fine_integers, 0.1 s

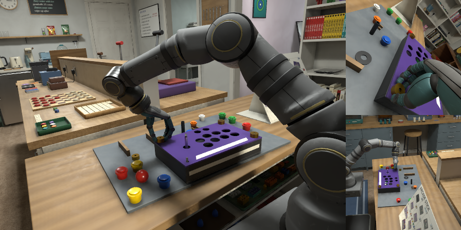R 504 104 80, 0 1 -100, -23 -97 -1, 19, tips 12 23 105, 20 55 104, 4 55 105. Base. Camera -64 377 358, 83 -47 -31, -51 -86 -6
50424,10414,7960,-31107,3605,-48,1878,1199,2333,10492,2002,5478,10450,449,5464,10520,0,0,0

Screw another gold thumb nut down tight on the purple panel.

50355,10389,8005,-30919,5524,36,1955,1206,2252,10487,2002,5578,10450,449,5564,10520,-10,19,2
